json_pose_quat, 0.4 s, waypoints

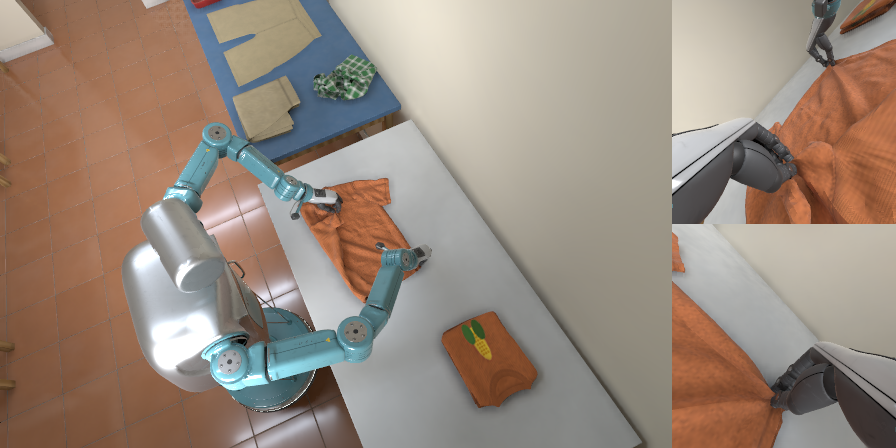R 696 -142 817, 0 0 -100, 100 5 0, 0, tips 14 40 125, 22 49 125, 7 52 126. L 540 177 849, 14 -5 -99, -94 31 -14, 0, tips 19 -46 121, 22 -60 126, 5 -52 123. Base. Camera 347 -535 2118, 12 46 -88, 87 -47 -12
{"right": {"position": [0.696, -0.142, 0.817], "rotation": [0.001, -0.689, -0.725, -0.001], "gripper": 0.000, "thumb": [0.014, 0.040, 0.125], "index": [0.022, 0.049, 0.125], "middle": [0.007, 0.052, 0.126]}, "left": {"position": [0.540, 0.177, 0.849], "rotation": [0.042, -0.585, 0.808, -0.059], "gripper": 0.000, "thumb": [0.019, -0.046, 0.121], "index": [0.022, -0.060, 0.126], "middle": [0.005, -0.052, 0.123]}, "base": [0.000, 0.000, 0.000]}

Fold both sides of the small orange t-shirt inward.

{"right": {"thumb": [0.020, 0.080, 0.103], "index": [0.017, 0.023, 0.111], "middle": [0.005, 0.038, 0.118]}, "left": {"position": [0.542, 0.174, 0.841], "rotation": [0.046, -0.578, 0.812, -0.063], "thumb": [0.020, -0.073, 0.106], "index": [0.019, -0.033, 0.113], "middle": [0.005, -0.046, 0.120]}}
